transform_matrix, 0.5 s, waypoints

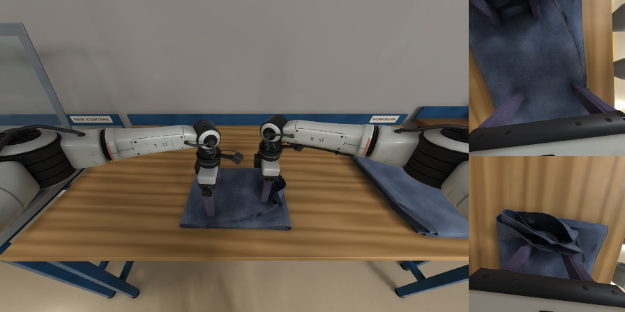R 525 -107 31, 0 0 -100, -100 6 0, 75. L 496 73 30, 0 0 -100, -100 6 0, 128. Base. Head 0 40. Camera 154 0 504, 77 0 -64, 0 -100 0
right matrix: -0.056 -0.998 0.000 0.525 -0.998 0.056 0.001 -0.107 -0.001 0.000 -1.000 0.031; gripper: 0.075
left matrix: -0.058 -0.998 0.000 0.496 -0.998 0.058 0.002 0.073 -0.002 0.000 -1.000 0.030; gripper: 0.128
base: 0.000 0.000 0.000
head: 0.002 0.700

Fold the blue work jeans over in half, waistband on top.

right matrix: -0.057 -0.998 0.002 0.525 -0.998 0.057 0.001 -0.111 -0.001 -0.002 -1.000 0.027
left matrix: -0.054 -0.999 0.001 0.496 -0.999 0.054 0.000 0.073 0.000 -0.001 -1.000 0.026
base: 0.001 0.000 0.000
